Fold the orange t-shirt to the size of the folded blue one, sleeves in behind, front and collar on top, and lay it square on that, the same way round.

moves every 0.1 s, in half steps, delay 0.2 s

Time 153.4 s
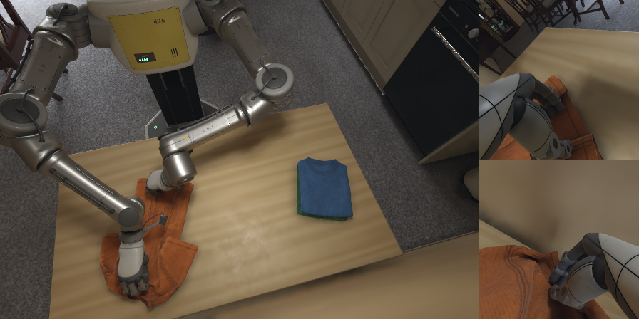C563 R430712252502591458503457410005t517540634i525561635m506561636r489561631e373622336 L439712327510599499599490490054t513482634i525413635m507412635r489415632e525634372

L507498501
L507498501
L507498501500500503500
L507500501500500506500
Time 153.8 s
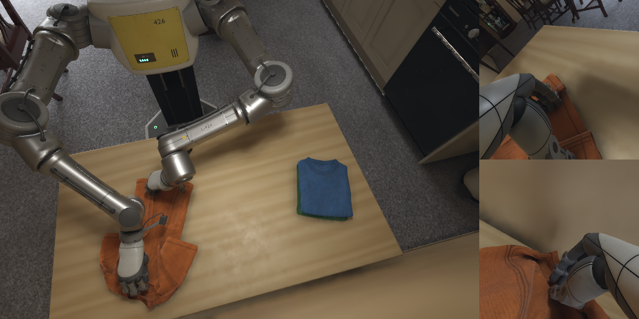C563 R430712252502591458503458410004t517540634i525561635m506561636r489561631e374621336 L440712327512599499599488490078t511496634i525402635m507401635r489401632e525632372

L507500501501500507500
L506502503500500508500
L504502501501500510500
L504502501500500508500
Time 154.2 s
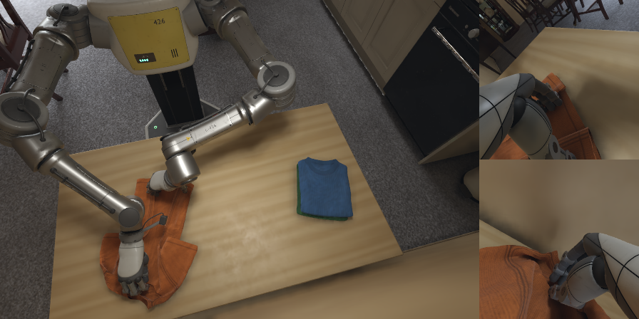C563 R430712252502591458503458410004t517540634i525561635m506561636r489561631e374621336 L442712327509600499599491490078t511496634i525402635m507401635r489401632e527634373

L501502501500500506500t500498500i500501500m500501500
L497500503501500504500t501494500i500504500m500505500r500504500
L494500503t501491500i500508500m500508500r500507500
L494498503t502490500i500510500m500510500r500510500
